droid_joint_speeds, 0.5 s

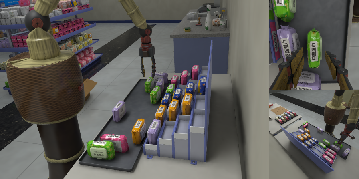R joints -29 37 34 80 0 28 126, 555 294 125, 0 0 -100, -99 11 0, 52. Torso joints 406. Base. Camera 779 -1194 678, -20 89 -40, 98 17 -10

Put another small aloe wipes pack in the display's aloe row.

[0.00, 0.08, 0.02, -0.04, 0.00, -0.05, 0.04, 0.60, 0.000, 0.000, 0.000, 0.000]
